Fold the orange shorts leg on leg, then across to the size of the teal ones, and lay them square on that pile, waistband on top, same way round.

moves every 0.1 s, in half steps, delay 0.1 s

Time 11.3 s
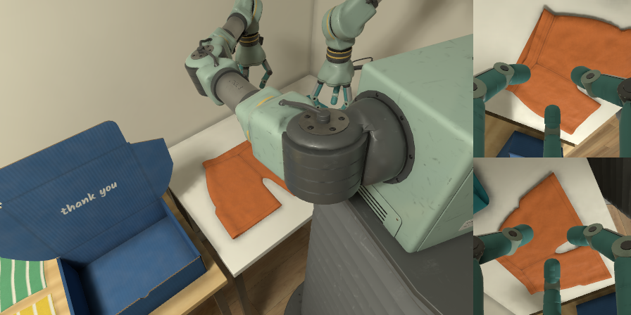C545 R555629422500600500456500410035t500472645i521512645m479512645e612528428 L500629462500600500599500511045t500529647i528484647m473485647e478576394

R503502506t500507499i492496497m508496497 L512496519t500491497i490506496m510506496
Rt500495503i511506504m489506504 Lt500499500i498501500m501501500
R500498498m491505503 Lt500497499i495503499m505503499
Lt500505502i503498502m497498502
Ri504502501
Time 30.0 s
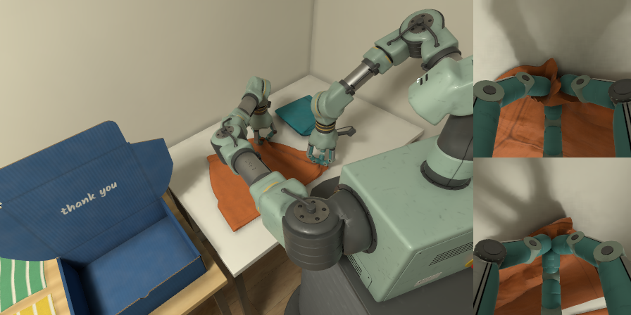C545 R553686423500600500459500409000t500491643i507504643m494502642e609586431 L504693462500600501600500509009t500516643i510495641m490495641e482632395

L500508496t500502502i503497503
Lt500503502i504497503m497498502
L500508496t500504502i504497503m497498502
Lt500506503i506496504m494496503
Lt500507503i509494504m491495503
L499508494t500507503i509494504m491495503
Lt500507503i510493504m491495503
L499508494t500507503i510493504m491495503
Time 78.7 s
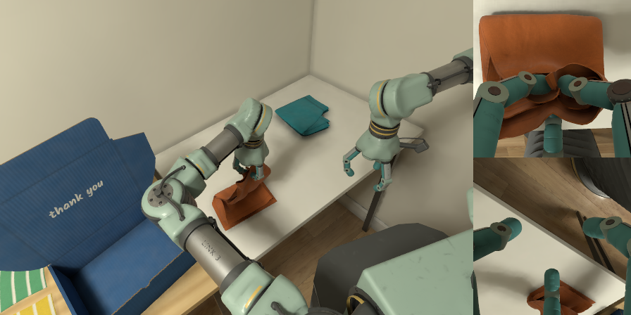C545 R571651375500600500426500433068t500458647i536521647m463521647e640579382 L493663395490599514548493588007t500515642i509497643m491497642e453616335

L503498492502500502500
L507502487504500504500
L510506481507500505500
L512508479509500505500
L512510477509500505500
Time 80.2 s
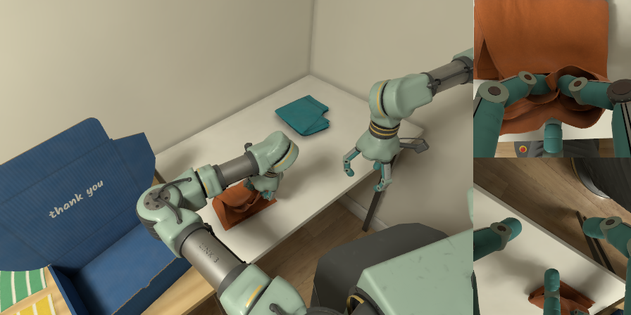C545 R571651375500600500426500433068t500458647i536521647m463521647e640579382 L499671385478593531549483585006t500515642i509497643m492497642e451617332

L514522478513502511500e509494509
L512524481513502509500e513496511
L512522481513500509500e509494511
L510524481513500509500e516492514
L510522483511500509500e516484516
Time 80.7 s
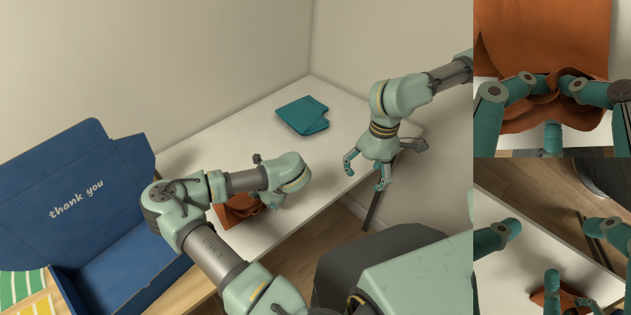C545 R571650375500600500426500433068t500458647i536521647m463521647e640579382 L501676381472587539551479583006t500515642i509497643m492497642e452616334

L508522485511500507500e520472518
L509518487509500507500e524460522
L507518487509500507500e529456523
L505514491507500505500e530464521
L503508494504500504500e520472514
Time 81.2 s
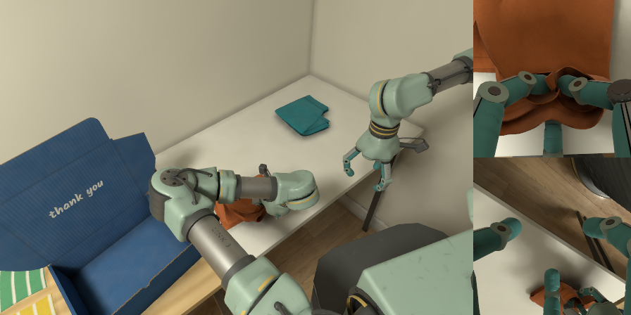C545 R571651375500600500426500433068t500458647i536521647m463521647e640579382 L502681378467582546552475582006t500515642i509497643m492497642e457609338

hold
hold
hold
hold
hold
hold
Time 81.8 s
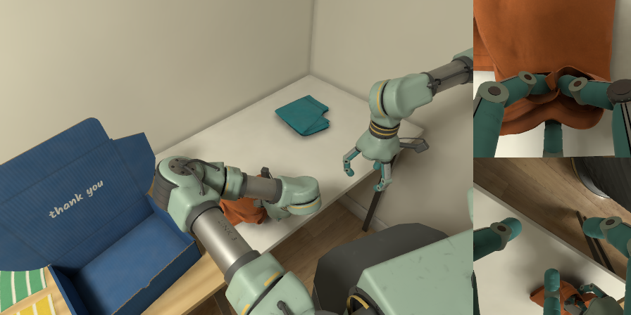C545 R571651375500600500426500433068t500458647i536521647m463521647e639579382 L503682378466581547552475581006t500515642i509497643m492497642e460606340

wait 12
L502502498
L502508496e504502504
L502514496e507502505
L500516496502500500500e507500505
L502514498e509498507
L502512496i470515474e507500505
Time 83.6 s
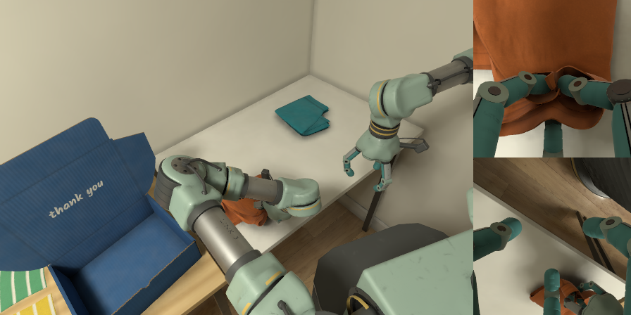C545 R571651375500600500426500433068t500458647i536521647m463521647e640579382 L503685377466581547552475581006t500515642i509497643m492497642e461606340

Lt500485492i477511483m521511485
Lt500499501i496500498m503500499
L502498496t500509504i510492503m489492504
L504498496t500510504i512490504m486490505
L505498491498500500500t500511503i514490503m485490504
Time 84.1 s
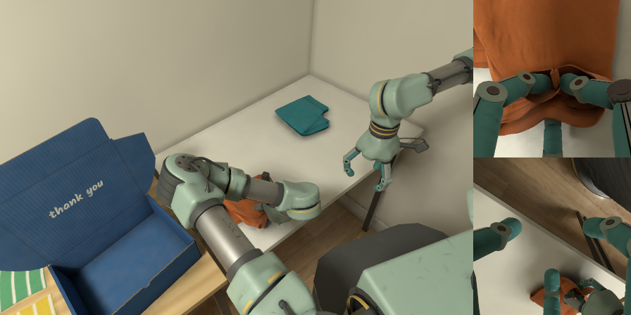C545 R571651375500600500426500433068t500458647i536521647m463521647e640579382 L503686377466581548552474581012t500518644i512495644m489494643e462605341

L509498487496500498500t500505501i507495501m492495502
L510496481494500497500t500501500i503499500m498499500
L512494479491500493500i500501500
L513494474491500493500
L515492472491500493500
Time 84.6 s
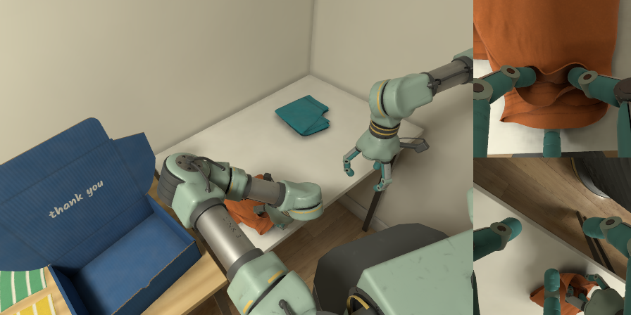C545 R571651375500600500426500433068t500458647i536521647m463521647e640579382 L505686375467583545552476582038t500526647i523487647m476486647e462605341

L519490470489500491500
L519486470487500491500
L517482470485500490500
L515478472485500490500
L511474475485500490500
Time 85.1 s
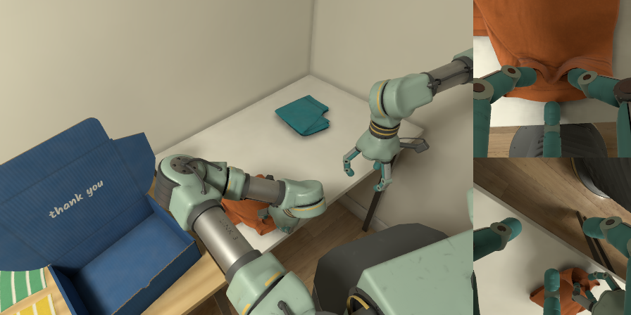C545 R571651375500600500426500433068t500458647i536521647m463521647e640579382 L508685369472588538551479584037t500526647i523487647m477487647e461605340

L510470479485500490500
L508466483487500489500
L507464487487500489500
L505474491
hold
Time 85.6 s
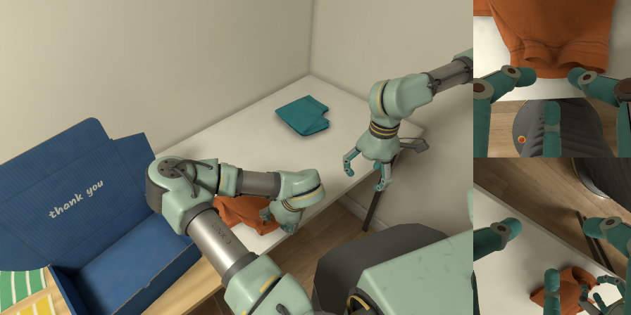C545 R571651375500600500426500433068t500458647i536521647m463521647e640579382 L511679365479593529549484586037t500526647i523487647m477487647e457603337

L502494498498500498500
hold
hold
hold
R496500500500506500500 L498490496498502500500
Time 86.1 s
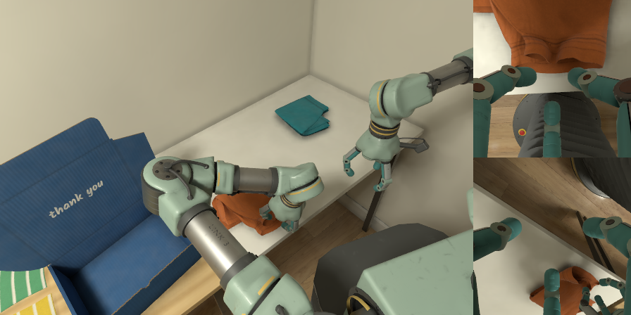C545 R571651375500600500426500433068t500458647i536521647m463521647e640579382 L511677364481595526549486586037t500526647i523487647m477487647e456602336

R492500503500514500500t500499500 L493484495496504498500t500501500i500499500
R486502503500520500500 L489476495494506497500
R484502504500524500500 L487472493494506497500t500502500i501499500m499499500
R482504504500526500500 L485468493492508497500t500501500
R483504506500528498500t500499500i501501500m499501500 L483466492492508497500t500501500i502499500m498499500
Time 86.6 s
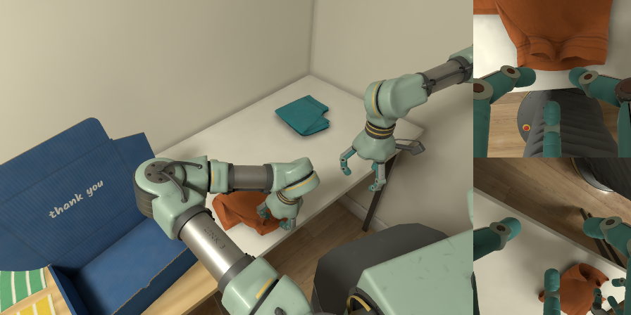C545 R569651375500600500419500441068t500458647i536521647m463521647e637579382 L509674363483596524552488585039t500528647i523486647m477486647e454600333

R481504508500530498500 L483466492489510495500t500501500
R479504508500532498500 L481466492489510495500t500502500i502499500
R477504508500534500500 L481464490489510493500
R477506508500534500500t500499500i501500500 L479464488487510495500t500502500m499499500
R477506508500536500500 L476464486487510495500t500501500
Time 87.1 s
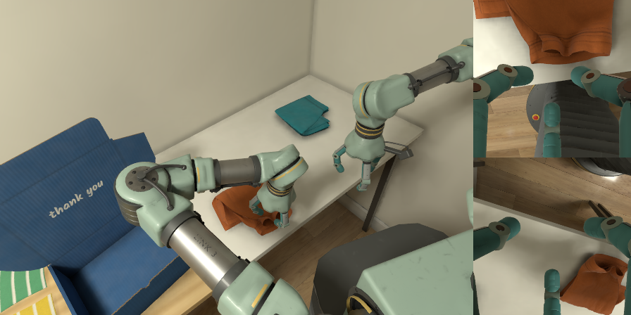C545 R564653377501600499408501461070t500457647i537522647m463521647e632577382 L505667362488598518557492582043t500530647i525485647m475486647e449596327

R477506508500538500500m499501500 L475464489487512495500t500501500i501499500m498499500
R477506510500538500500i501501500 L474466487489512495500
R475506511500540500500t500499500 L472466485494514497500t500501500i501499500
R473508511500540498500 L470466481496514498500i501500500
R473508511500542498500t500499500i501501500m499500500 L470466481498514500500t500501500i501500500
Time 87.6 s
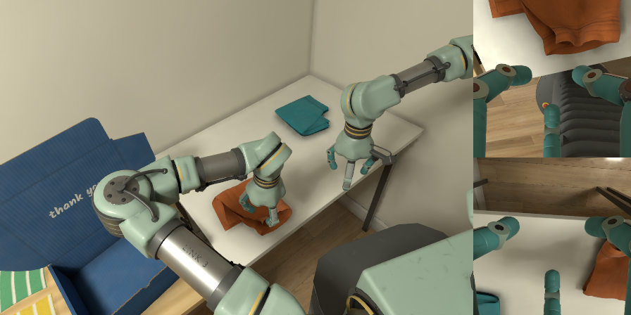C545 R559655380501600499401501487072t500456647i538522647m462522647e626575382 L500661359493599511564496577046t500531647i527484647m473484647e444593320

R473508511500542498500 L468466479496514500500
R473506511500544500500t500499500m499501500 L468466479496514498500t500501500i501499500m499499500
R473506511500544500500i501500500 L465466477496516498500
R471508511500544500500t500499500m499501500 L465466475496516498500t500501500i501499500m499499500
R471508511500544500500 L463466474498516500500
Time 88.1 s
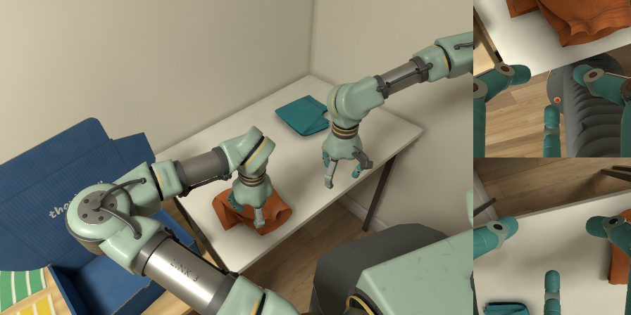C545 R553657383502600498402502518074t500455647i539523647m461523647e619574381 L493654355495599509572497570049t500532647i528484647m472484647e439589310

R471508513502546500500t500499500i501501500m499500500 L463466474496514500500t500501500i501500500m499500500
R473508513502546498500 L461466472498514500500
R473508513500546498500t500499500i501501500m498501500 L461466472496514498500t500501500i501500500m499499500
R473508513500544498500t500499500 L461468470496516498500t500501500e482490446
R471508511500544500500t500499500i501501500 L460470468496516498500t500501500i501499500m499499500
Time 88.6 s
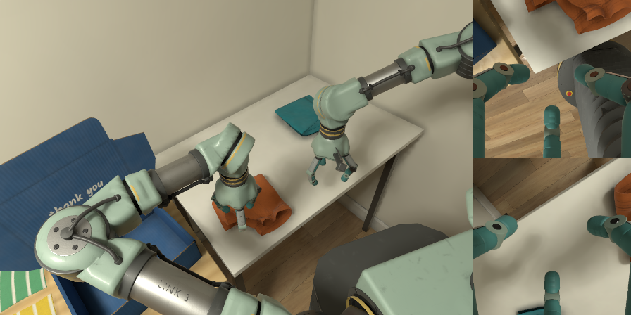C545 R547659385503600497413504549076t500454647i540523646m460523647e611572380 L484648350496600508579498562051t500533647i529483647m471483647e435587299

R473508511500544500500t500499500e466510502 L460470468496516500500t500501500
R473506511500544500500t500499500i501500500e473522507 L460470466496516500500t500501500i501499500m499500500
R473506513500544500500i501500500e477532512 L458472466496514500500
R475508513500542500500t500499500e477532510 L458474466496514498500t500501500i501499500m499500500
R475508513500542500500i501501500e475526507 L458474466498514498500
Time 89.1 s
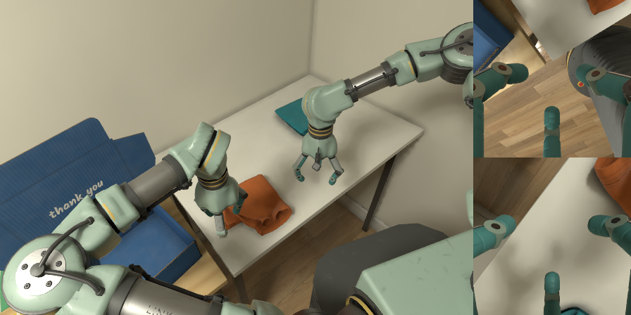C545 R540661388502600496433504574078t500453647i541524646m459524647e604574380 L475642343498600505585499552053t500535647i530482647m470483647e432586288

R475508511500542500500t500499500i501501500m499501500e472522505 L458476466498514498500t500501500i501500500m499499500
R475506509500540500500e472520503 L460476466498514500500
R477506508500538500500t500499500i501500500e476522504 L460478466496514500500t500501500i501500500m499499500
R477506510500538500500i501500500m499500500e474518501 L460480466496512500500
R479506510500536500500m499500500e474522503 L460480466496512500500t500501500i501499500m499500500
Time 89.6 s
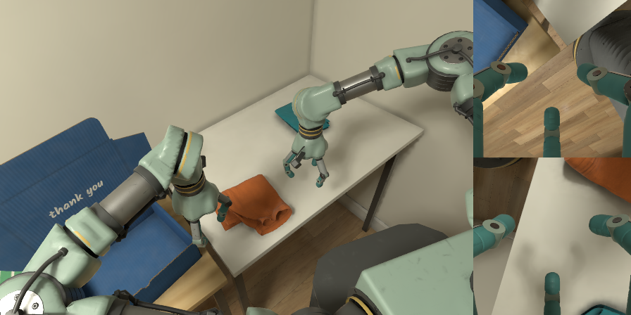C545 R535663391502600495457505590080t500452647i542524646m458524647e600578381 L466638336499600504590499543056t500536647i531482647m469482647e429588277

R479506510500536498500e474520501 L462482468498512500500
R481504508500534498500t500499500i501501500e476524502 L462484468498512500500t500501500
R481504508500532500500e474518501 L465484470498512500500
R483504508500530500500e480524504 L467486469496510500500
R485504508500528500500e485526506 L469486471498510500500
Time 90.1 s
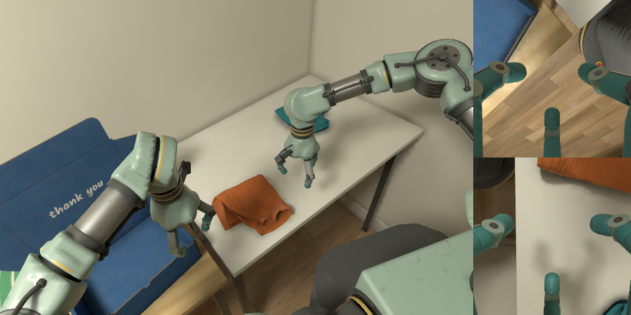C545 R530664393501600495480505598082t500451647i542525646m458524647e595582381 L458635330500600502593499536058t500537647i532481647m468482647e428591268

R485504506500526500500t500499500i501500500m499501500e484524504 L471488473498508500500t500501500i501500500m499499500
R486502505502524500500e482516500 L473490475498508500500
R488502503502520500500e479508496 L475492476498506500500
R494500503500514500500 L484494484
hold
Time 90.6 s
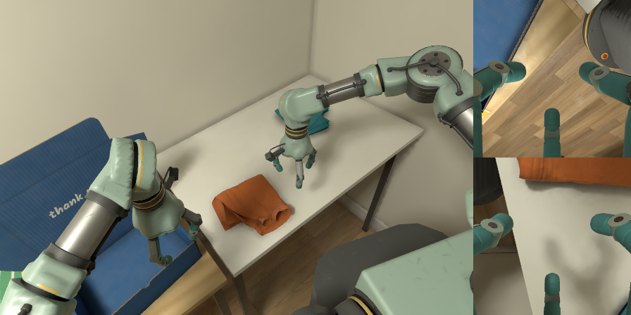C545 R526665394501600495498505600083t500450647i543525646m457525647e592585382 L452633325500600501595499530059t500538647i532481647m468481647e427593262

L502496496498502500500
hold
hold
R502498498
B502498503
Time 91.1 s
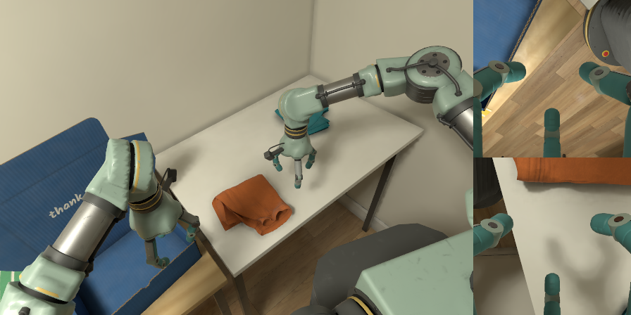C545 R526666395501600494500506600083t500450647i543525646m457525647e591585382 L451633324501600500596500529060t500538647i533481647m467481647e427594261

B507494514
B514488529
B523481545
R504500504500500500500 B530475558
B536471568
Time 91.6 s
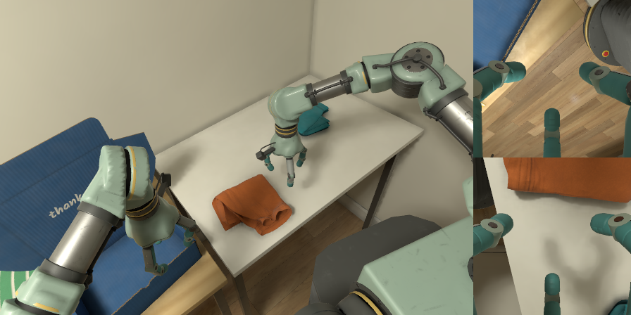C545 R519665397501600495491505599083t500450647i543525646m457525647e587585389 L450633320501600500593499538060t500538647i533481647m467481647e431593257

B540469575
B542467579
B542467580
B539469576
B536472569
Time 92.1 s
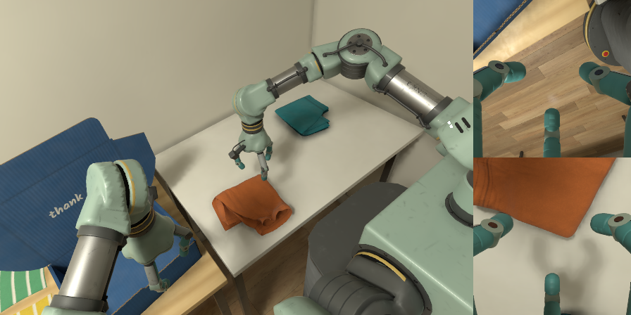C545 R496666404503600495466506594083t500450647i543525646m457525647e564585412 L450633312501600500580500560060t500538647i533481647m467481647e448594246

B530476559
B524481546
B515487530
B507494514
hold
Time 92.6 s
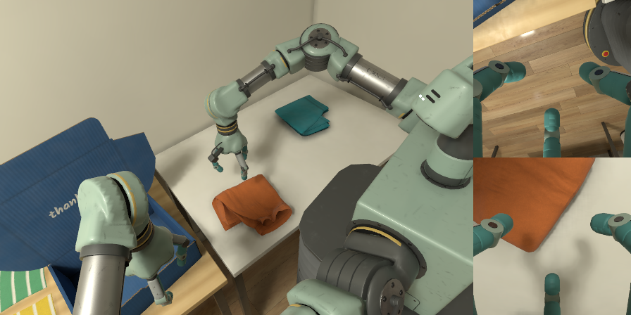C545 R481666405504600496450506587083t500450647i543525646m457525647e545585425 L451633307501600500569500573060t500538647i533481647m467481647e461594239

hold
hold
hold
hold
hold
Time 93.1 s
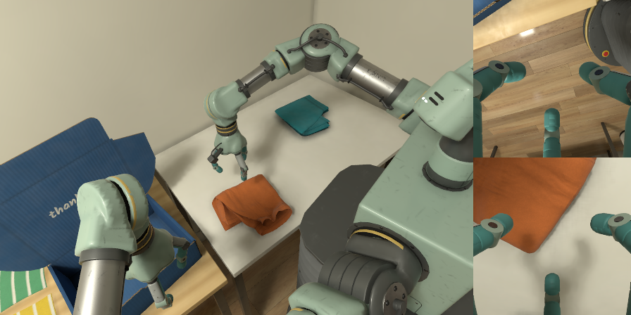C545 R481666404503600496450505587083t500450647i543525646m457525647e544585426 L451633306501600500569500573060t500538647i533481647m467481647e462594239

hold
hold
R504504500t500501500i499500500m501499500
R502514500498500500500
R502524502498500498500t500505500i494497500m506496500
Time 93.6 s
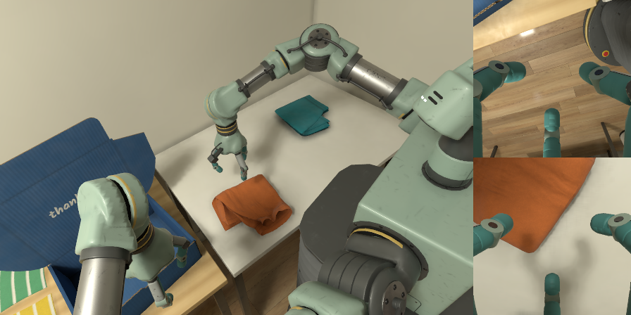C545 R481666405503600496450505587083t500450647i543525646m457525647e544585426 L451633306501600500569500573060t500538647i533481647m467481647e462594240

R502528502496500498500t500503500i498499500m502499500
R502532502t500507499i491495499m509495499e491538507
R502536500496500498500t500502500i499499500m501500500e491550511
R502536502496500498500m499500500e491552511
R502536502496500496500t500500501i501501500m498501500e488548505
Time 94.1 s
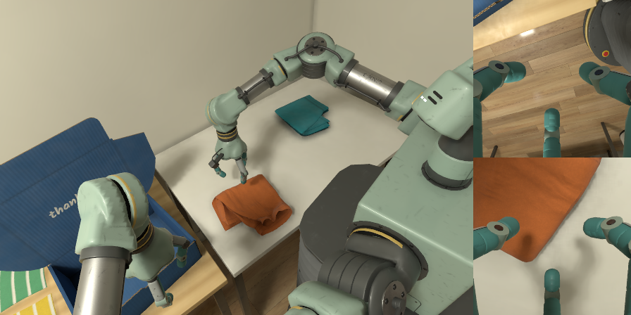C545 R481673405505600493450508586070t500456646i537521646m463521646e543591427 L451633306501600500569500573060t500538647i533481647m467481647e462594240

R502534502
R502532500498498498500t500501500i499500500m501500500
R502530500498498498500
R502524500
R502514500498500500500
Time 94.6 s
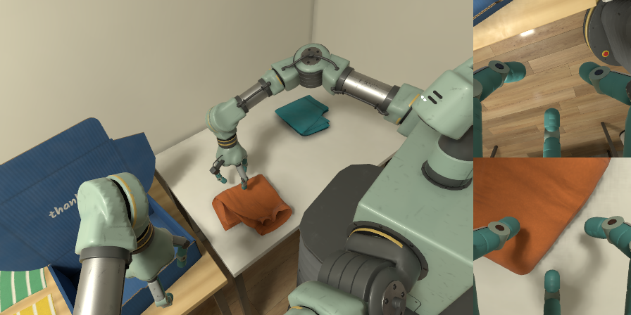C545 R481680405507599491450511586070t500457647i537522646m462522646e542598428 L451633306501600500569500573060t500538647i533481647m467481647e462594240

hold
hold
hold
R502504500
R502508500
R502516500
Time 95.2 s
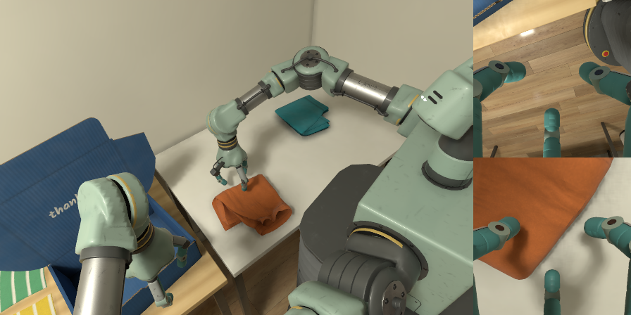C545 R481682405507599490450512586070t500457647i537522646m463522646e541600428 L451633306501600500569500573060t500538647i533481647m467481647e462594240

R502518500
R502522500
R502522500500500500500
R502520500
R502516500
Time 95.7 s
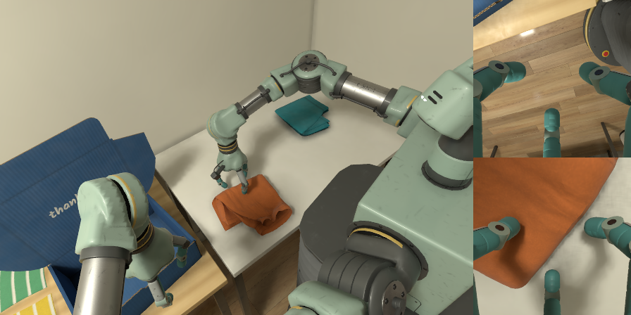C545 R480686405507599490450512586070t500457647i537522646m463522646e541603428 L451633306501600500569500573060t500538647i533481647m467481647e462594240

hold
hold
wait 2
R504498500
R504500500
R504502500
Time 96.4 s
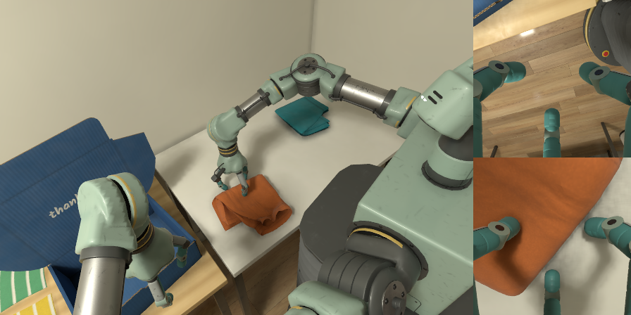C545 R480689405507599490450512586070t500457647i537522646m463522646e540605428 L451633306501600500569500573060t500538647i533481647m467481647e462594240

hold
R502502500
R502502500
R502502500
R504502500
